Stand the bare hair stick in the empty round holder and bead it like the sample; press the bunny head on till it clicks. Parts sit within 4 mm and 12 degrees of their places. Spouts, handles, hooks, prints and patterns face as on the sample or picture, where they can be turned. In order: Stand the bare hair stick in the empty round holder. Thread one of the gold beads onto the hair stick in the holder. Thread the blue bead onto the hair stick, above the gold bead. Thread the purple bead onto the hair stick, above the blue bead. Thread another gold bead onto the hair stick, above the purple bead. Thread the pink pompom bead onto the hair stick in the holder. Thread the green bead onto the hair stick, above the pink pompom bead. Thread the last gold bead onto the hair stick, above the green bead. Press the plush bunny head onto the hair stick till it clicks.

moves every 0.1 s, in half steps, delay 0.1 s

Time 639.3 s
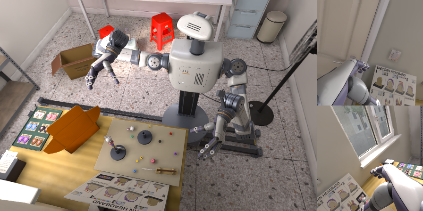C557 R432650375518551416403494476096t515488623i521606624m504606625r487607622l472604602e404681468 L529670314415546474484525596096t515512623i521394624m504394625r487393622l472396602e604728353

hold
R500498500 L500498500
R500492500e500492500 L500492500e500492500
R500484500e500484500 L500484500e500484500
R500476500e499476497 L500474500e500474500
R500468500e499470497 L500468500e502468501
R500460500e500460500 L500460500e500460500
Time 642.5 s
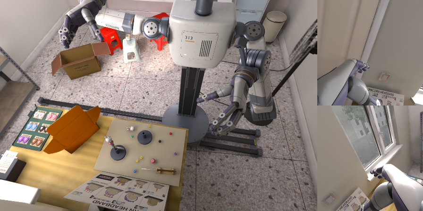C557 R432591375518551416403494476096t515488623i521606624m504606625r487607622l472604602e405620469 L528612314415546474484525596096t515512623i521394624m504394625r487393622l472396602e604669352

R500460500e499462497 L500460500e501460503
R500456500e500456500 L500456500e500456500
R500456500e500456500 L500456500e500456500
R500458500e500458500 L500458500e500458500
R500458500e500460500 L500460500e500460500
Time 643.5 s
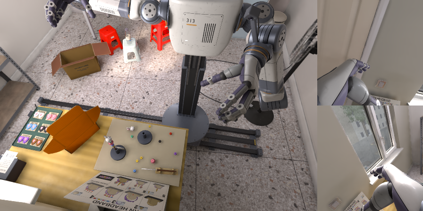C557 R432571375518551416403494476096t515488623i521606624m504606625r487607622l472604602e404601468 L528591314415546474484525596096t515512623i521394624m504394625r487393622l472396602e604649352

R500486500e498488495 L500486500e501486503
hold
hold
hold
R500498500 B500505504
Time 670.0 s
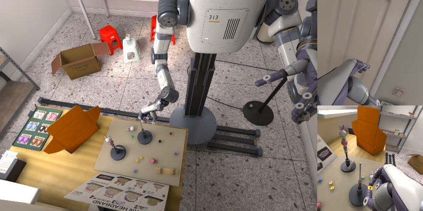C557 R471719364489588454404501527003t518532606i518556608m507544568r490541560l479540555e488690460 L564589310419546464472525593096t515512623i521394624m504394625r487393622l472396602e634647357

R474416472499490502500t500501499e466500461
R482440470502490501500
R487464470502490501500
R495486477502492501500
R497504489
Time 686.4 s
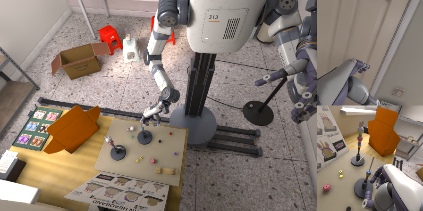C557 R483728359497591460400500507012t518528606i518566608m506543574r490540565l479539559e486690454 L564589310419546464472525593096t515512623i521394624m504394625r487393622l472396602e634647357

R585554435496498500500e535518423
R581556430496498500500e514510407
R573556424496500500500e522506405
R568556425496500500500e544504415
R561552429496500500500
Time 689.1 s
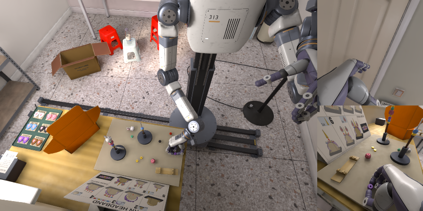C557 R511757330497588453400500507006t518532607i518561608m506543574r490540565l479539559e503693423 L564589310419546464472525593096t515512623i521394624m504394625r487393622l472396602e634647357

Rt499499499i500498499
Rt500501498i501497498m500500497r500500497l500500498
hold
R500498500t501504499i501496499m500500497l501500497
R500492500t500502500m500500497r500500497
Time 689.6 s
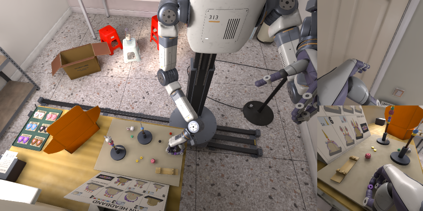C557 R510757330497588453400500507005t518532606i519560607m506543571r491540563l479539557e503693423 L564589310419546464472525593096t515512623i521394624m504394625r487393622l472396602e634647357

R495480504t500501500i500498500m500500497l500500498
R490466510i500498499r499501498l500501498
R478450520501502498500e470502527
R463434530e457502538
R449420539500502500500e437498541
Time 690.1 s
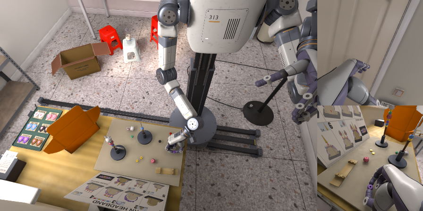C557 R508749333497589454400501507004t518532606i518559608m506543568r490541560l479540555e498693428 L564589310419546464472525593096t515512623i521394624m504394625r487393622l472396602e634647357

R445412543e431494544
R440408543497500501500e433490543
R439404542497502501500t500503499i501496499m500501499e440488543
R435406540m500501498r500501499e443486537
R433408539498504504500t500504498i501495498r500501498l500501499e443484533
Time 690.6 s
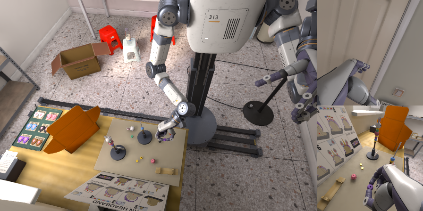C557 R493727343496588452400501508004t518532607i519559608m506544568r490541560l479540555e482691439 L564589310419546464472525593096t515512623i521394624m504394625r487393622l472396602e634647357

R427412538498504504500m500500498l500501498
R423414538499506502500r500501498
R422426535500506500500
R423440533500508500500t500503499i500496498e453476524
R435462528503508499500i500495498e460478519
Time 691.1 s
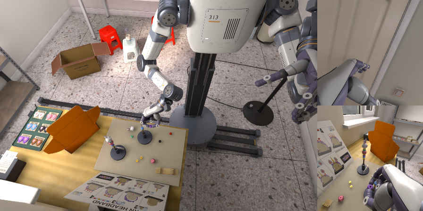C557 R475706353494587452401500512004t518533606i519559608m506544565r490542558l478541553e469686446 L564589310419546464472525593096t515512623i521394624m504394625r487393622l472396602e634647357

R447482522503508499500t499502499i500497499r500500501e473484517
R467498511503506499500m500500501l500499501e486490513
R485510506t500502499m500500502r500499502
R496512503l500499502
R500512500
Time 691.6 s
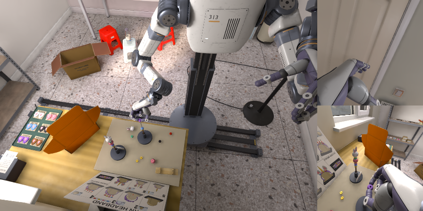C557 R466704357492588454401500517004t518533607i518559609m506544567r490542559l478540553e465683450 L564589310419546464472525593096t515512623i521394624m504394625r487393622l472396602e634647357

hold
R500504500
hold
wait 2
R501502498
R503504499
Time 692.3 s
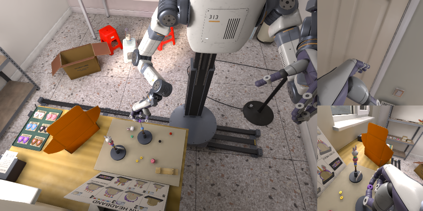C557 R466705357492588454401500517004t518533607i518559609m506544567r490541560l478540555e466683450 L564589310419546464472525593096t515512623i521394624m504394625r487393622l472396602e634647357

R502506501
R500506500
R500508500
R500508500
R500508500
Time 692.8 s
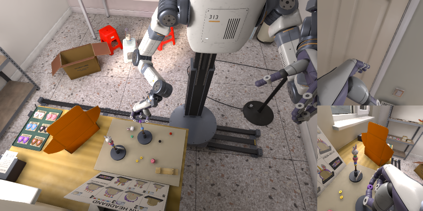C557 R466707357492588454401500517004t518533607i518559609m506544567r490541560l478540555e466683450 L564589310419546464472525593096t515512623i521394624m504394625r487393622l472396602e634647357

R500508500
R500510500
R500512500
R500510500
hold
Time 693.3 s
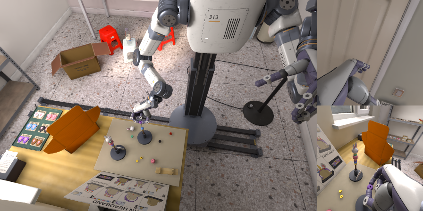C557 R466709357492588454401500517004t518533607i518559609m506544567r490541560l478540555e467684451 L564589310419546464472525593096t515512623i521394624m504394625r487393622l472396602e634647357

hold
hold
R500506500
R500516500
R500526500
R498532499e500500504
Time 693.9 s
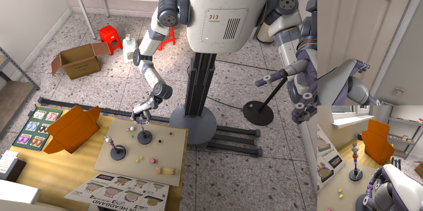C557 R466711357492588454401500517004t518533607i518559609m506544567r490541560l478540555e467684452 L564589310419546464472525593096t515512623i521394624m504394625r487393622l472396602e634647357

R498536499e500500504
R498538499e502500505
R500536500e506502506
R499532502e504502505
R499524502
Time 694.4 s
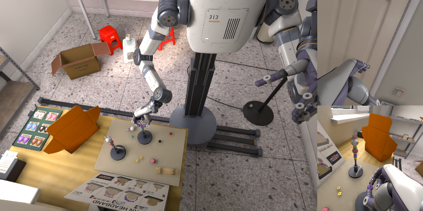C557 R466720356492588454401500517004t518533607i518559609m506544567r490541560l478540555e468684453 L564589310419546464472525593096t515512623i521394624m504394625r487393622l472396602e634647357

R500516500
hold
Rt499502499i501496498m500500501r500500501l501500500
hold
hold
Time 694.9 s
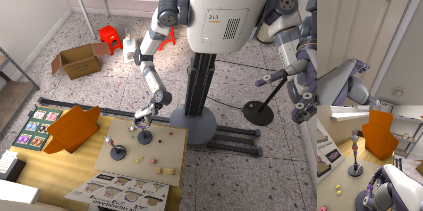C557 R466723356492588454401500517004t518533607i518559609m506544568r490541560l478540555e468684453 L564589310419546464472525593096t515512623i521394624m504394625r487393622l472396602e634647357

Rt500501499i500498499
Rt501500500i499500500m500500499r500500499l499500500
Rt501498500i500502500
Rt500495500i500504500
Rt500494501i500505500
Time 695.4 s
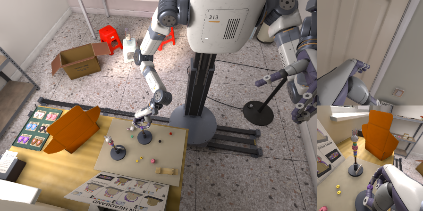C557 R466723356492588454401500517006t518531607i518561609m506544567r490541560l478540555e468684453 L564589310419546464472525593096t515512623i521394624m504394625r487393622l472396602e634647357

Rt499497500i499505500m500500501r500500501l501500501
Rt499500499i499503499m500500504r500499503l501499502
Ri500501499m500500505r500499505l501499503
R501492507m500500505
R501478519t500501500
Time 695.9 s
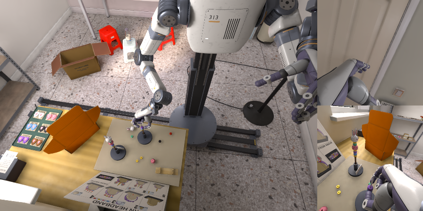C557 R466722357492588454401500517012t517528606i518566608m506544572r490540564l479539558e468684453 L564589310419546464472525593096t515512623i521394624m504394625r487393622l472396602e634647357

R499460531m500500502r500500502l500500502
R495442538498498499500e476480532
R489436533497496501500m500500501e470476527
R481436515e470478513
R473448490e478488490
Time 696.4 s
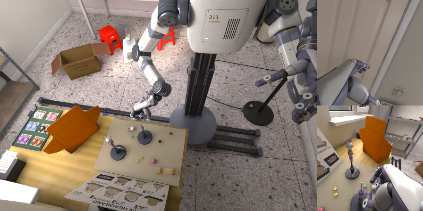C557 R464711364493588452401500515011t517529606i518566608m506544574r490540566l478539559e463680459 L564589310419546464472525593096t515512623i521394624m504394625r487393622l472396602e634647357

R471462466498500499500e482498470
R471482441e492508448
R471504419500504500500e503516427
R474524406500506500500e515520413
R483544402501508498500e525522409
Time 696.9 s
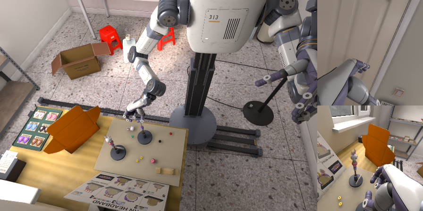C557 R457705351492587452401500517011t517529606i518566608m506544574r490540566l478539559e462682445 L564589310419546463472525593096t515512623i521394624m504394625r487393622l472396602e634647357

R491560408503508499500e532520415
R497572414503508499500e538516421
R501582423502508501500e541514429
R505590432500508500500e542512434
R508598443500508500500e545510442
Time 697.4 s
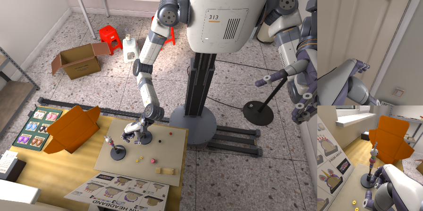C557 R455722330490588454403501523011t517529606i518566608m506544574r490540566l478539559e471686426 L564589310419546464472525593096t515512623i521394624m504394625r487393622l472396602e634647357

R511602454500506500500e544506449
R514602466e542504457
R513592480499502502500e534504466
R510576490
R506556497
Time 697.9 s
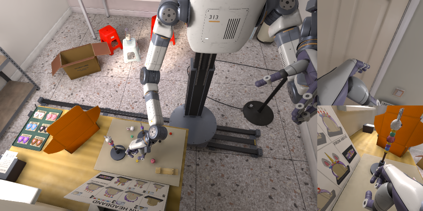C557 R458746320487588455404500527011t517529606i518566608m506544574r490540566l478539559e480687416 L564589310419546464472525593096t515512623i521394624m504394625r487393622l472396602e634647357

R503534499
R501518503
hold
hold
hold
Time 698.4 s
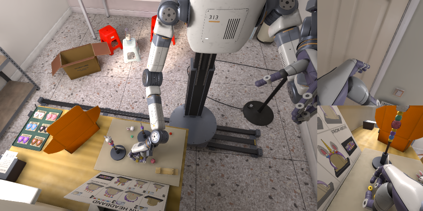C557 R458752320487588455404500527011t517529606i518566608m506544574r490540566l478539559e482687415 L564589310419546464472525593096t515512623i521394624m504394625r487393622l472396602e634647357

R495510502
R490518501
R490524501
R493522501
R495518502
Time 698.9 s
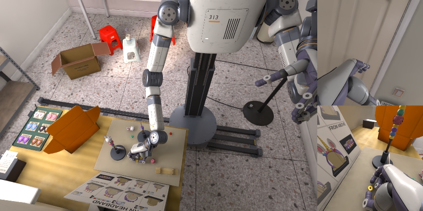C557 R456756321487588455404500527011t517529606i518566608m506544574r490540566l478539559e482687414 L564589310419546464472525593096t515512623i521394624m504394625r487393622l472396602e634647357

R497510501
hold
hold
Ri500499500
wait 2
Rt500504500i500495500
hold
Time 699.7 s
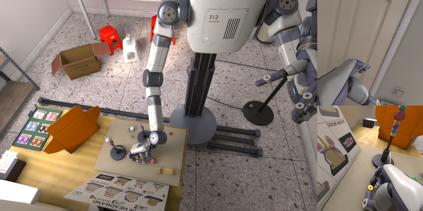C557 R456757321487588455404500527011t518529606i518565608m506544574r490540566l478539559e482687413 L564589310419546464472525593096t515512623i521394624m504394625r487393622l472396602e634647357

Rt500504500i500495500
Rt500503500i501495500
Ri501495500
Rt500498500i501495500
Rt500499499i500499499
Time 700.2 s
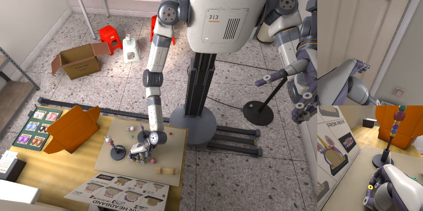C557 R456757321487588455404500527003t518533607i519559608m506544574r490540566l478539559e482687413 L564589310419546464472525593096t515512623i521394624m504394625r487393622l472396602e634647357

Rt500502498i500498498m500500497r500500497l501501498
R500500500
R500492500t500504499i500497499m500500497r500500497l501501497
R499480502m500500497r500500497
R499462502500498500500t500501500i501497500m500500497r500500497l500500498
